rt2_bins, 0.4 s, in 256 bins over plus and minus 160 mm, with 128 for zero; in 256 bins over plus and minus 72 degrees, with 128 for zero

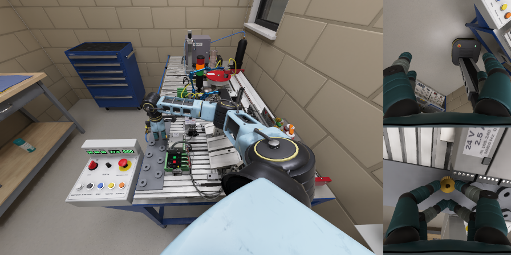R 534 -260 41, 0 0 -100, -83 56 0, 17, tips 18 -16 130, 19 18 130, -19 5 126, -19 -5 127. L 379 301 304, 0 0 -100, 0 -100 0, 112, tips 19 66 131, 19 -66 131, -19 -66 131, -19 66 131. Base. Head -46 46. Camera 110 -58 571, 48 -50 -72, -72 -70 0

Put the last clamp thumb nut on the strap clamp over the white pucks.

0 117 116 191 128 128 131 248 128 128 128 128 128 128 128 128 128 128 128 128 128 128 128 128 128 128 0 128 128 128 128 128 128 128 128 128 128 128 128 128 128 128 128 128
